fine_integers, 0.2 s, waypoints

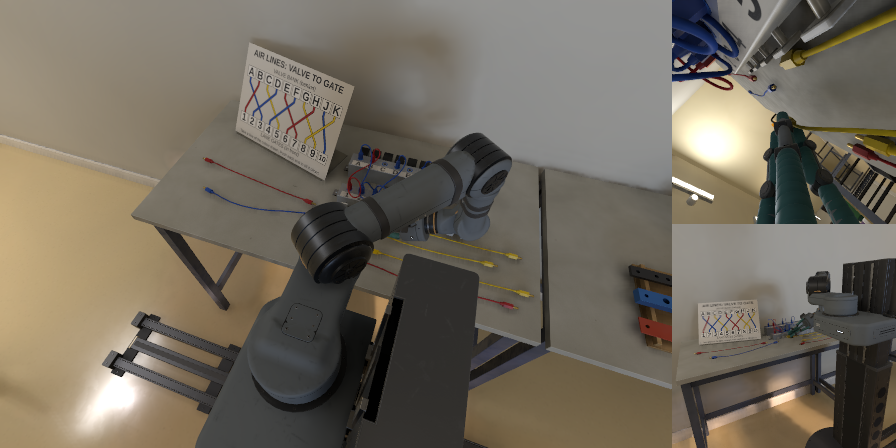R 85 -419 54, 92 4 -38, -38 -1 -92, 17. Base. Camera -37 100 801, 19 -54 -82, -95 -32 0
8485,-41873,5408,-15152,14577,-9727,1750,0,0,0

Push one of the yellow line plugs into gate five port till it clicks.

8469,-41928,6102,-15140,14611,-9733,0,0,0,0
